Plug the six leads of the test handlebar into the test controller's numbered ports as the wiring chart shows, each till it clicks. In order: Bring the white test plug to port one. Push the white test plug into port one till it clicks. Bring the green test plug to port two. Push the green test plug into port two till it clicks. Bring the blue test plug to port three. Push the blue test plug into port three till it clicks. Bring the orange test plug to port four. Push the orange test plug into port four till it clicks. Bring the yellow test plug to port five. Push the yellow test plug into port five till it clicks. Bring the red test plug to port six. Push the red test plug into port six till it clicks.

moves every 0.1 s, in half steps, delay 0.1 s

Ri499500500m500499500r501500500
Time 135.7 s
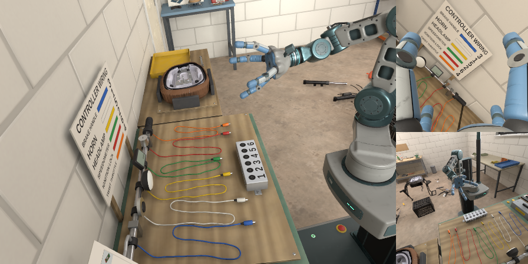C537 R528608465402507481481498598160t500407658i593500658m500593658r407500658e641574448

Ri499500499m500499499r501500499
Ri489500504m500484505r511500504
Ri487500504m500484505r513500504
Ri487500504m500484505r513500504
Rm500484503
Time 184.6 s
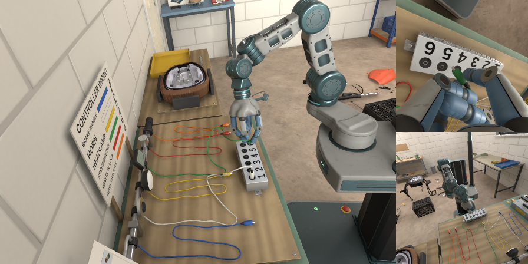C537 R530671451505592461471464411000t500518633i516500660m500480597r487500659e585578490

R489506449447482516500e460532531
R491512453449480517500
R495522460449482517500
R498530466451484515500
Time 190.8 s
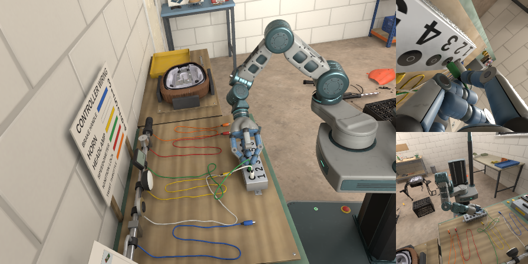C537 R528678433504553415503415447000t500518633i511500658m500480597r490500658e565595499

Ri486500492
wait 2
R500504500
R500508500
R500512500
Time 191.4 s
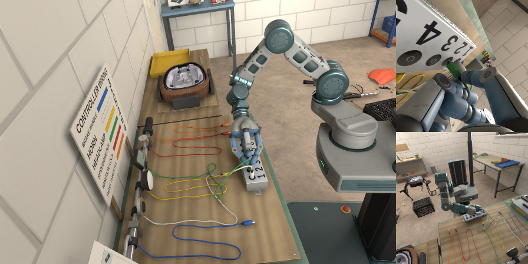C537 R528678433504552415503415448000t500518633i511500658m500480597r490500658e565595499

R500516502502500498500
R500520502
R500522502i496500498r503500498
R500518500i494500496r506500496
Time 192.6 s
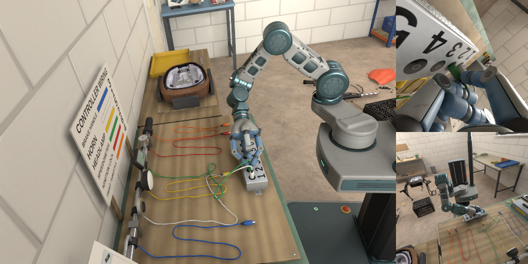C537 R528681433504553415503415447000t500518633i514500657m500480597r486500657e563597499

Ri506500500r494500500
Ri506500500r494500500
Ri506500500r496500500
Ri503500500r499500500
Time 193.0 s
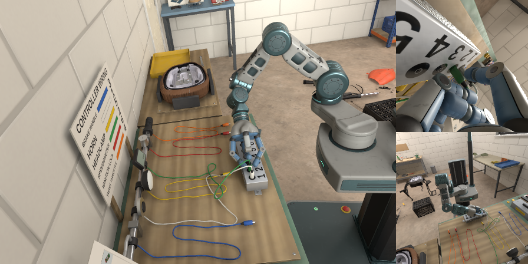C537 R528682433504553415502415447000t500518633i520500657m500480597r480500657e563597499

Ri500500501
Ri499500500
Rr500500501
Ri499500500
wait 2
R500496506
R499490512
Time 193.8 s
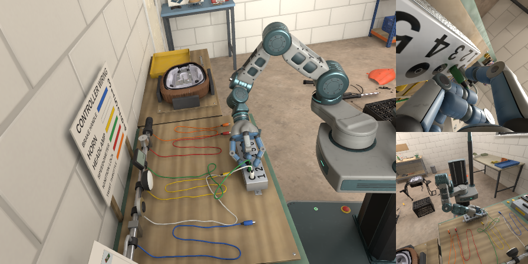C537 R528682433504553415502415447000t500518633i520500658m500480597r480500658e563597499

R499482522502502500500
R498472530504506496500
R498452530509516491500
R496438524513526487500
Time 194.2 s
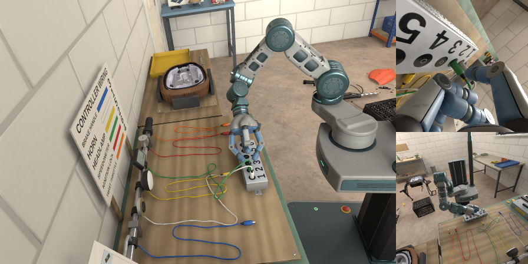C537 R527675439501556417497417444000t500518633i520500658m500480597r480500658e569592501

R496432506519534483500
R491436485523540480500
R487454451526542478500
R483474421526542478500
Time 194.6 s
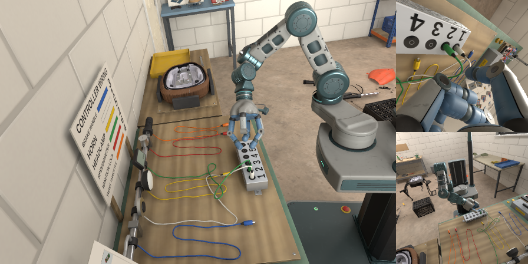C537 R526664438489567426473427437000t500518633i520500658m500480597r480500658e582582497

R481488398526542478500
R479494390526542478500
R480496386526544478500
R478498386526544478500
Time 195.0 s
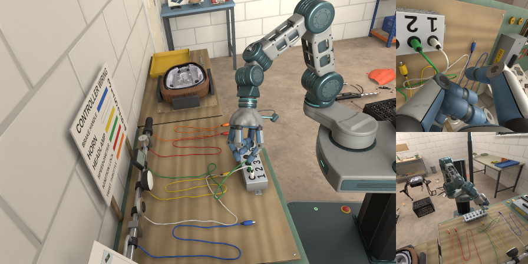C537 R521662415482583447439448440000t500518633i520500658m500480597r480500658e586575480

R478498384527544480500
R478498384527544480500e442516404
R479504390525544480500
R482516405526544478500
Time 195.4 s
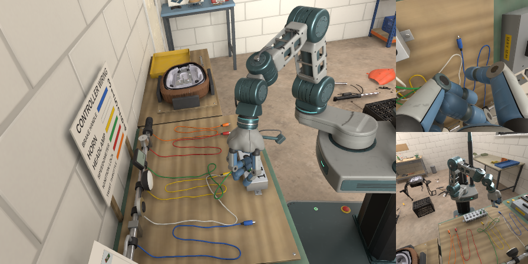C537 R516662392483594469416470456000t500518633i520500658m500480597r480500658e575578461

R485536427526542478500
R489558453525542480500
R494570478525540482500
R497574492523538482500
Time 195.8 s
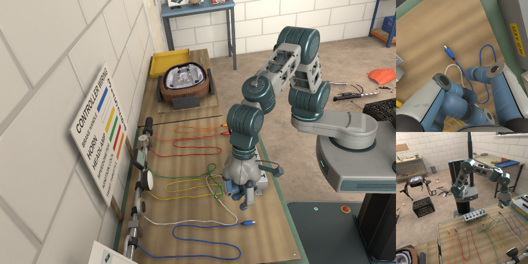C537 R514671382492599488403489477000t500518633i520500658m500480597r480500658e565583444

R498560498517528485500
R498540500511518491500
R500518500
hold
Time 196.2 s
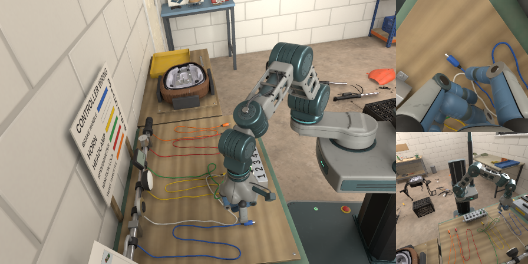C537 R513682381500600500400500495000t500518633i520500658m500480597r480500658e557590432

hold
R500498502500502500500
hold
hold
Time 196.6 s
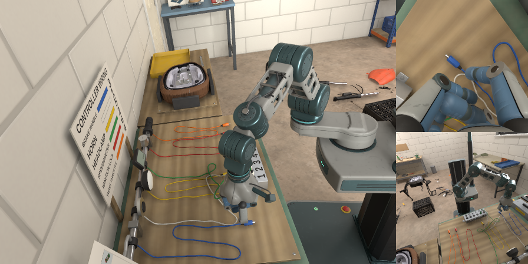C537 R513682382500600500400500496000t500518633i520500658m500480597r480500658e557590432

R502508500
R506518502
R510532505
R514540507
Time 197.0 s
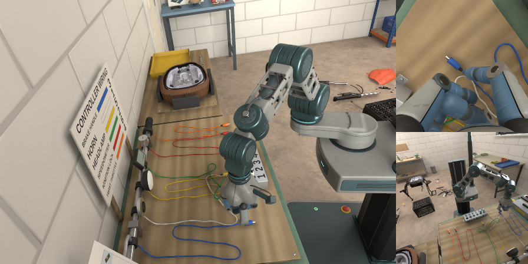C537 R515685382500600500400500496000t500518633i520500658m500480597r480500658e557590432

R514540507
R512536505
R508528505
R506520500
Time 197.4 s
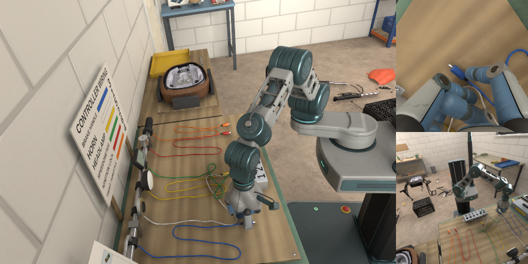C537 R517693383500600500400500496000t500518633i520500658m500480597r480500658e557592431

R504512500
R504508500
R502504500
R500502500
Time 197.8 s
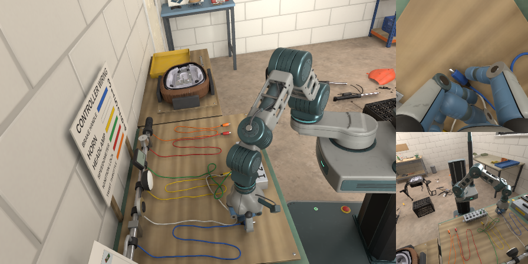C537 R518695383500600500400500496000t500518633i520500658m500480597r480500658e556592430

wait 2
Ri494500500r506500500
hold
Ri494500500r506500500
Ri495500500r505500500
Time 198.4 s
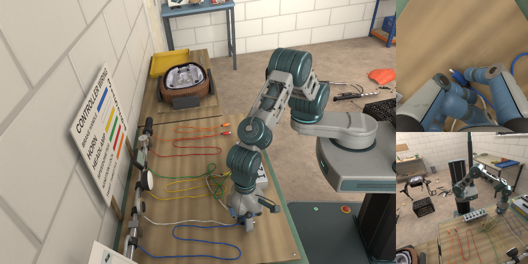C537 R518695383500600500400500496000t500518633i516500658m500480597r484500658e556592430

Ri494500499r506500499
Ri493500499r508500498
Ri492500499r509500498
Ri491500497r510500496
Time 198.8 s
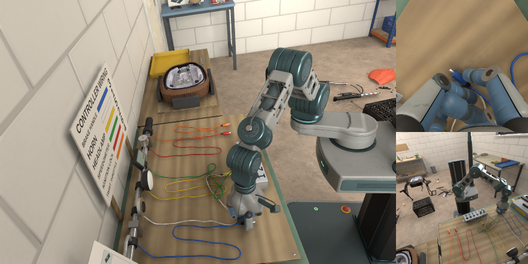C537 R518695383500600500400500496000t500518633i515500659m500480597r486500659e556592430

R500502500500498500500i488500495r512500495
Ri489500494r511500494
hold
hold
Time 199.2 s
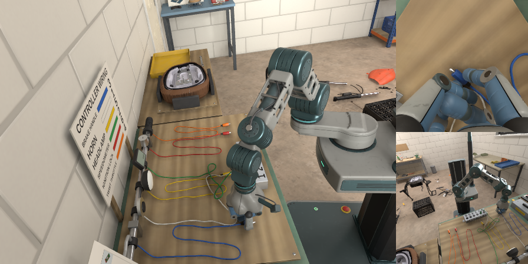C537 R518695383500600500400500495000t500518633i515500660m500480597r487500659e557592430

R500498500
R500494500
R500486500
R500476500
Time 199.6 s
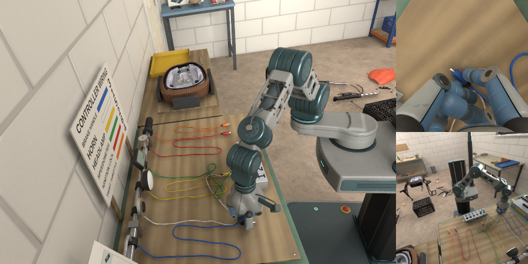C537 R518694383500600500400500495000t500518633i515500660m500480597r487500659e557592431

R500472500
R500476500
R500484500
hold
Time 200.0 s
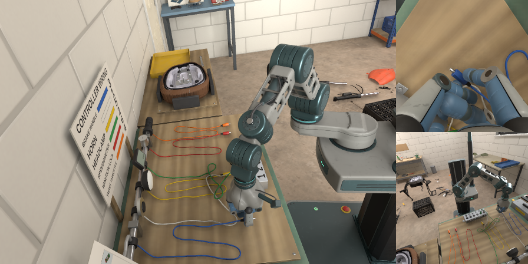C537 R518689383500600500400500495000t500518633i515500660m500480597r487500659e558590432

hold
hold
R502490502500498500500
R504474502500496500500
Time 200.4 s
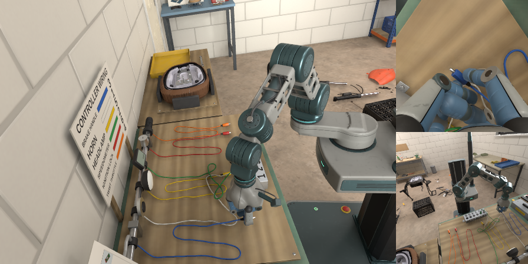C537 R518688383500600500400500494000t500518633i515500660m500480597r487500659e558589432

R508452501500490500500
R508436499500486500500
R510426501500484500500
R512422503500484500500
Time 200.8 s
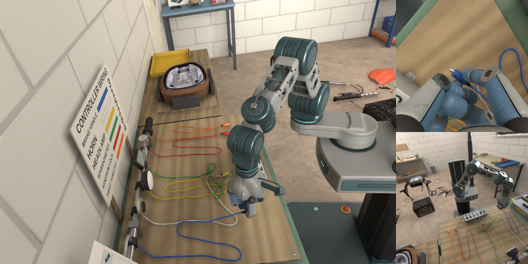C537 R519678383500600500401500487000t500518633i515500660m500480597r487500659e561586435

R511428513500484500500
R508440527502484500500
R504462554502482498500
R503480578500482498500
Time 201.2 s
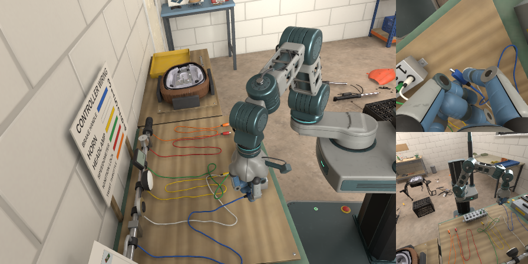C537 R521663389500600500404500473000t500518633i515500660m500480597r487500659e566581443

R501494598500484500500
R501502606500484500500
R501506608502482498500
R499506610502482498500
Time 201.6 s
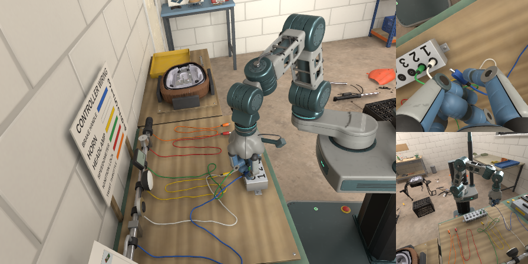C537 R522663411500600500408500461000t500518633i515500660m500480597r487500659e573577458

R501506610500484500500
R501506610500484500500
R501506610502484500500
R501506608502484500500
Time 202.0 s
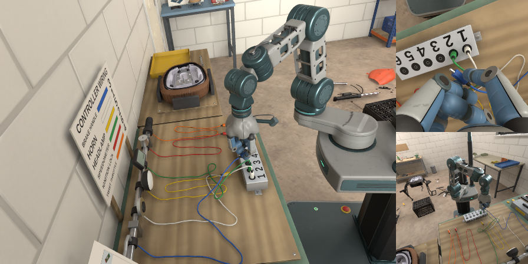C537 R522664434500600500413500450000t500518633i515500660m500480597r487500659e580576470

R507510605500484500500e531500550
R517518599500482498500e533500548
R528526592502482500500
R537534583502484500500
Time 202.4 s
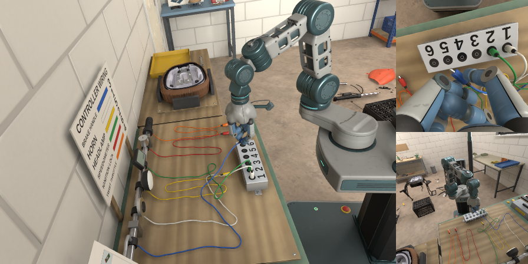C537 R525668455500600500421500439000t500518633i515500660m500480597r487500659e587575480

R543538577502484500500
R543540573500484500500
R536542559500484500500
R527542542500486500500
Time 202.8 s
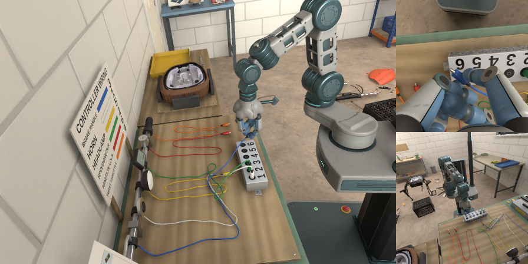C537 R533676469500600500427500431000t500518633i515500660m500480597r487500659e593575485

R517534521502488500500
R507522509502492500500
R502510500
R502504500
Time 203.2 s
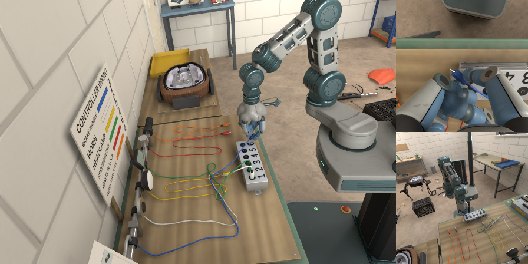C537 R536682473500600500433500426000t500518633i515500660m500480597r487500659e594575486

hold
hold
hold
R498504500
R498508500
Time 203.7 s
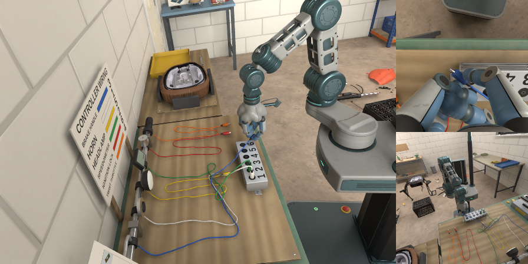C537 R536683473500600500433500426000t500518633i515500660m500480597r487500659e593575486

R498510498502500496500
R498510498507500490500
R496508498517500485500
R496504496523500480500
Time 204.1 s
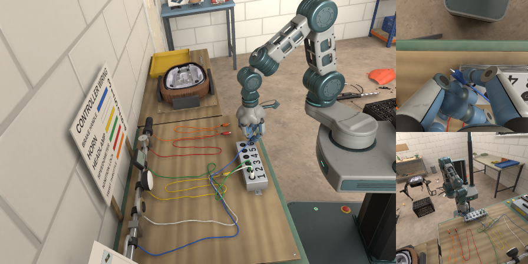C537 R536685473506600506433508426000t500518633i515500660m500480597r488500659e588576483

R496502494528500476500
R496502496528500476500
R496502496530500476500
R496504496530500476500
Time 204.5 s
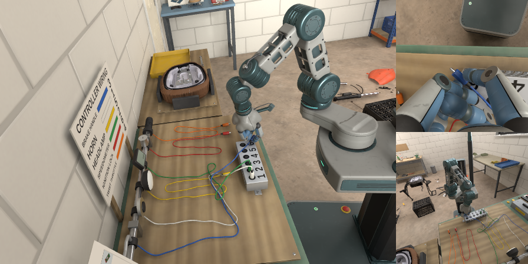C537 R536684472523594525437534430000t500518633i515500660m500480597r488500659e575579474

R496504496528500476500
R498506496523500480500
R500508498517500487500
R500510498509498493500
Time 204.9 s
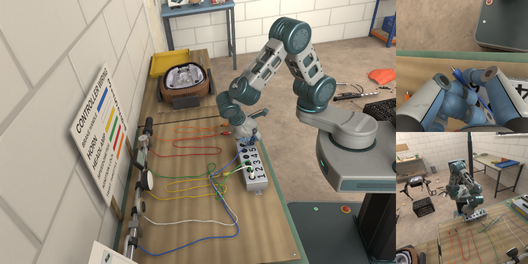C537 R536685472536585539442553437000t500518633i515500660m500480597r488500658e563584463

R500512500i496500497r501500499
R500514502i495500497r502500498
Ri493500496r504500497
Ri490500495r507500496
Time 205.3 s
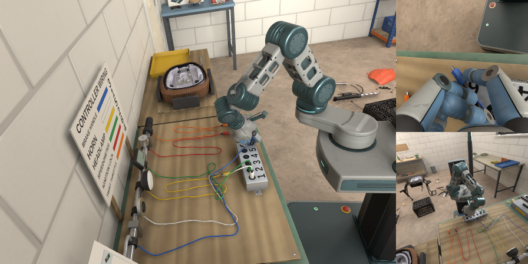C537 R536686472537584540444555438000t500518633i515500658m500480597r485500658e561585462

Ri487500494r510500495
Ri487500493r513500494
Ri487500494
R498502502r512500495
R498494502i488500495
R500492502
hold
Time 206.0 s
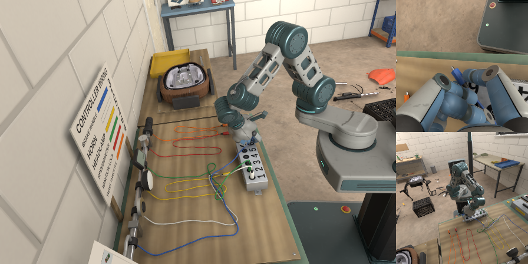C537 R535686472537584540444554437000t500518633i514500658m500480597r485500659e562585462

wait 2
Ri492500497r509500497
Ri488500495r512500495
Ri487500493r513500494
Ri486500493
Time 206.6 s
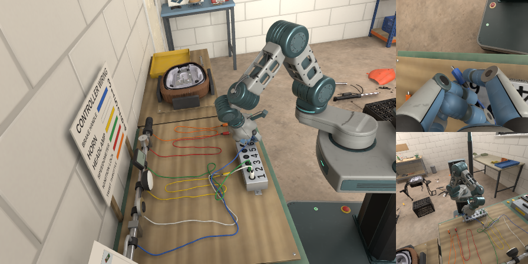C537 R536685472537584540444554437000t500518633i514500659m500480597r485500659e562584462

Rr513500493
Rr514500493
hold
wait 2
R500496500
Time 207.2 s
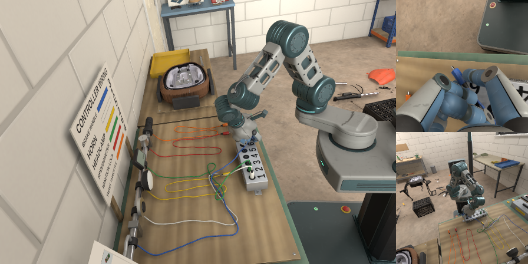C537 R536685472537584540444554437000t500518633i514500659m500480597r486500659e562584462

R500490500
R498482500496498504500
R496474502488496505500
R496462504475490508500
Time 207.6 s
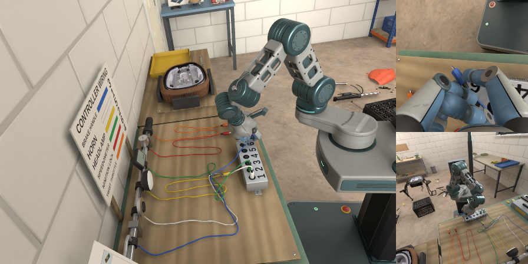C537 R535682472534586537444551435000t500518633i514500659m500480597r486500659e565582465

R494456504463486512500
R494456500455484515500
R490462493451482517500
R489474481451480517500
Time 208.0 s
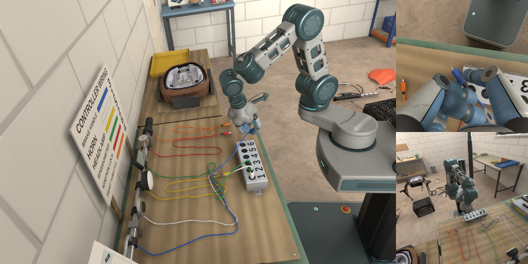C537 R533673471522597513449523417000t500518633i514500659m500480597r486500659e581577478

R490486471451480517500
R490494463449482517500
R489496459447482516500
R489498457447482516500
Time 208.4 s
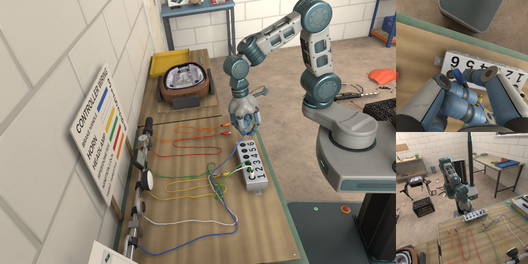C537 R531671463510598482461487409000t500518633i514500659m500480597r486500659e587576486

R489500457447480516500e489514537
R489502457447480516500
R491504459447482516500
R491508459447482516500
